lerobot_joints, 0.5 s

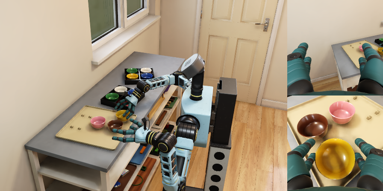R joints 63 65 -65 121 -104 45 -84, 517 -120 884, 51 58 -64, 75 -66 0, 85, tips 18 -50 131, 19 50 132, -19 53 130, -19 -53 130. L joints 3 35 73 142 -85 88 -101, 342 379 1131, 94 -32 -7, -33 -93 -14, 112, tips 19 66 131, 19 -66 131, -19 -66 131, -19 66 131. Torso joints 564. Base. Camera -5 1436 1928, 21 -85 -49, -97 -24 0
{"right_j1.pos": 63.0, "right_j2.pos": 65.0, "right_j3.pos": -65.2, "right_j4.pos": 121.0, "right_j5.pos": -104.0, "right_j6.pos": 45.4, "right_j7.pos": -84.2, "right_grip.pos": 76, "right_thumb_x.pos": 18.5, "right_thumb_y.pos": -50.4, "right_thumb_z.pos": 131.4, "right_index_x.pos": 18.6, "right_index_y.pos": 50.5, "right_index_z.pos": 131.6, "right_middle_x.pos": -18.6, "right_middle_y.pos": 53.0, "right_middle_z.pos": 130.1, "right_ring_x.pos": -18.6, "right_ring_y.pos": -52.9, "right_ring_z.pos": 130.2, "left_j1.pos": 3.5, "left_j2.pos": 35.4, "left_j3.pos": 73.4, "left_j4.pos": 142.5, "left_j5.pos": -84.7, "left_j6.pos": 88.1, "left_j7.pos": -101.3, "left_grip.pos": 100, "left_thumb_x.pos": 18.6, "left_thumb_y.pos": 66.1, "left_thumb_z.pos": 131.0, "left_index_x.pos": 18.6, "left_index_y.pos": -66.2, "left_index_z.pos": 131.0, "left_middle_x.pos": -18.6, "left_middle_y.pos": -66.2, "left_middle_z.pos": 131.0, "left_ring_x.pos": -18.6, "left_ring_y.pos": 66.2, "left_ring_z.pos": 131.0, "t1.pos": 564.2, "forward.pos": 0.0, "left.pos": 0.0, "turn_left.pos": 0.0}

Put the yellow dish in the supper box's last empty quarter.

{"right_j1.pos": 67.8, "right_j2.pos": 65.8, "right_j3.pos": -61.1, "right_j4.pos": 121.2, "right_j5.pos": -97.1, "right_j6.pos": 51.5, "right_j7.pos": -85.2, "right_grip.pos": 76, "right_thumb_x.pos": 18.5, "right_thumb_y.pos": -50.7, "right_thumb_z.pos": 131.3, "right_index_x.pos": 18.6, "right_index_y.pos": 51.0, "right_index_z.pos": 131.5, "right_middle_x.pos": -18.6, "right_middle_y.pos": 45.9, "right_middle_z.pos": 131.9, "right_ring_x.pos": -18.6, "right_ring_y.pos": -45.7, "right_ring_z.pos": 131.3, "left_j1.pos": 3.5, "left_j2.pos": 35.4, "left_j3.pos": 73.4, "left_j4.pos": 142.5, "left_j5.pos": -84.7, "left_j6.pos": 88.1, "left_j7.pos": -101.3, "left_grip.pos": 100, "left_thumb_x.pos": 18.6, "left_thumb_y.pos": 66.1, "left_thumb_z.pos": 131.0, "left_index_x.pos": 18.6, "left_index_y.pos": -66.2, "left_index_z.pos": 131.0, "left_middle_x.pos": -18.6, "left_middle_y.pos": -66.2, "left_middle_z.pos": 131.0, "left_ring_x.pos": -18.6, "left_ring_y.pos": 66.2, "left_ring_z.pos": 131.0, "t1.pos": 564.3, "forward.pos": 0.2, "left.pos": 0.0, "turn_left.pos": 0.0}
